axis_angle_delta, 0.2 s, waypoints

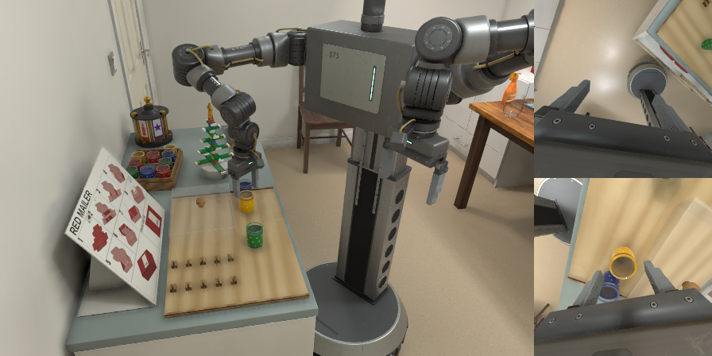R 395 -187 98, 0 0 -100, 100 6 0, 72. L 408 351 358, 0 0 -100, -19 -98 0, 110. Base. Camera 1099 646 801, -59 -62 -52, -72 70 -1

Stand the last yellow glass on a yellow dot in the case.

right position: 0.0 0.0 -2.2; gripper: 6.2
left position: 0.0 0.0 0.0
base: 0.0 0.0 0.0
